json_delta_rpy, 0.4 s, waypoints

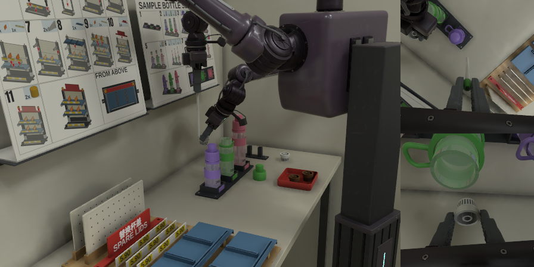R 532 66 174, 53 23 -81, -49 87 -8, 40. L 402 201 392, 0 0 -100, -88 47 0, 11. Base. Camera -659 1030 632, 75 -59 -28, -63 -78 -3

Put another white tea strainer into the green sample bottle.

{"right": {"position": {"x": -71.0, "y": -25.0, "z": 44.9}, "rotation": {"roll": -0.1, "pitch": 7.2, "yaw": -7.2}, "grip": 0.32}, "left": {"position": {"x": -0.1, "y": 0.3, "z": 0.0}, "grip": 0.08}, "base": {"forward": -0.1, "left": 0.0, "turn_left": 0.0}}
